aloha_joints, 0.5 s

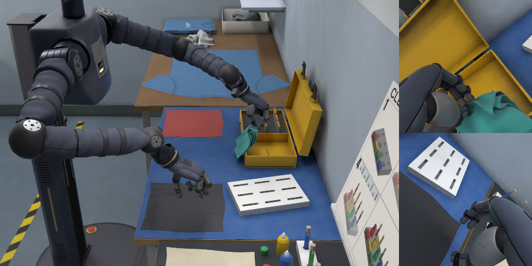R joints 8 81 -29 119 52 -43 33, 456 -365 123, 1 0 -100, 98 19 1, 46, tips 15 16 124, 24 78 125, 6 77 125, -10 40 66, -22 39 60. L joints 66 19 -76 77 34 -72 63, 660 58 129, 0 0 -100, -100 -5 0, 0, tips 13 -41 124, 23 -55 123, 6 -54 126, -10 -43 56, -22 -42 51. Torso joints 734. Base. Camera 583 -1496 946, -8 87 -48, 100 8 -1
[1.153, 0.326, -1.324, 1.343, 0.594, -1.256, 1.106, 0.00, 0.013, -0.041, 0.124, 0.023, -0.055, 0.123, 0.006, -0.054, 0.126, -0.010, -0.043, 0.056, -0.022, -0.042, 0.051, 0.142, 1.420, -0.510, 2.068, 0.909, -0.745, 0.577, 0.48, 0.015, 0.016, 0.124, 0.024, 0.078, 0.125, 0.006, 0.077, 0.125, -0.010, 0.040, 0.066, -0.022, 0.039, 0.060, 0.734, 0.000, 0.000, 0.000]

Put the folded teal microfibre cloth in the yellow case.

[1.140, 0.234, -1.319, 1.089, 0.593, -1.116, 1.024, 0.00, 0.019, -0.070, 0.109, 0.021, -0.047, 0.119, 0.005, -0.036, 0.116, -0.011, -0.044, 0.055, -0.022, -0.042, 0.051, 0.143, 1.420, -0.510, 2.068, 0.910, -0.745, 0.576, 0.48, 0.015, 0.016, 0.124, 0.024, 0.078, 0.125, 0.006, 0.077, 0.125, -0.010, 0.040, 0.066, -0.022, 0.039, 0.060, 0.734, 0.000, 0.000, 0.000]
